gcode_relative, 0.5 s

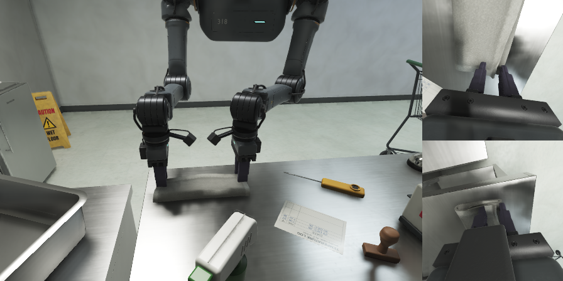R 517 -223 927, -1 1 -100, -98 -19 1, 28. L 475 5 927, 0 0 -100, -98 -19 0, 28. Base. Camera 1052 -48 1344, -88 -6 -47, -7 100 1

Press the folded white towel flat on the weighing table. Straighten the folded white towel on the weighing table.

T1 G91 G1 X0.0 Y-0.2 Z-0.3 A0.0 B0.0 C0.0 S9.1
T2 G91 G1 X0.1 Y-0.2 Z-0.3 A0.0 B0.0 C0.0 S9.2
